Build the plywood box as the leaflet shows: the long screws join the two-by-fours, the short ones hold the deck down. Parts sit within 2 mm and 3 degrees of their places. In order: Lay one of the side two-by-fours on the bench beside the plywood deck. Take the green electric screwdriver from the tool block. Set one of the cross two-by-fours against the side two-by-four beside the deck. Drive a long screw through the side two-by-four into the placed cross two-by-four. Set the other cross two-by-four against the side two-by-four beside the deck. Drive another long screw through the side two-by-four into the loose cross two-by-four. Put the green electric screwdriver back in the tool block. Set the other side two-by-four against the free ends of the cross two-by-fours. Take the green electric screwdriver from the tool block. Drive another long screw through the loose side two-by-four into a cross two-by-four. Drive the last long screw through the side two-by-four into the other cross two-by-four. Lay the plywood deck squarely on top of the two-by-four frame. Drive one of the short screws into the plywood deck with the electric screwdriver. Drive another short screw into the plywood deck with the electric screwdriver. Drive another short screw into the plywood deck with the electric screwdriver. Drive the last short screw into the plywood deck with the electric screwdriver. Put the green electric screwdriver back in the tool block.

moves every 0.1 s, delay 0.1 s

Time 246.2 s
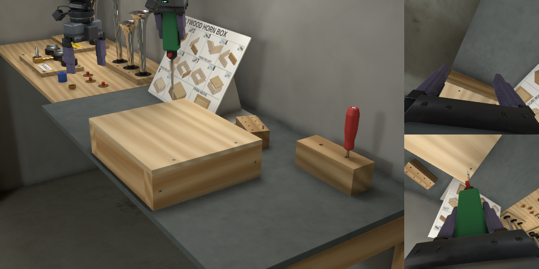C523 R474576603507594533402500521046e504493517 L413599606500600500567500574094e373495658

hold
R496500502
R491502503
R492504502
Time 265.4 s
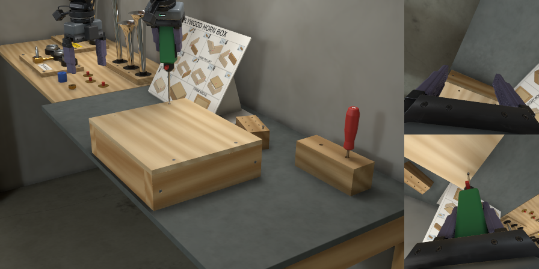C523 R472585605506595532402500520046e501498520 L414599606500600500567500574094e373495658

hold
R500512499
hold
hold
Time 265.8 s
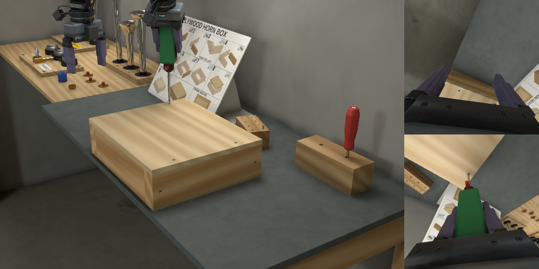C523 R472585605506595532402500520046e501498520 L414599606500600500567500574094e373495658

hold
hold
R500511499
hold
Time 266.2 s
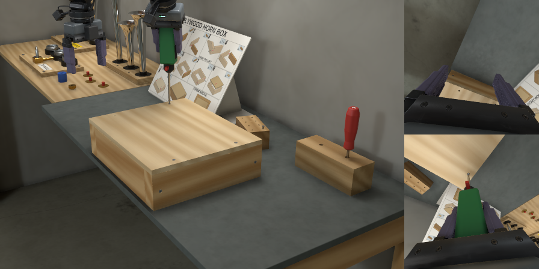C523 R472586604506595532402500520046e501499519 L414599606500600500567500574094e373495658

R500511499
hold
hold
R500511499
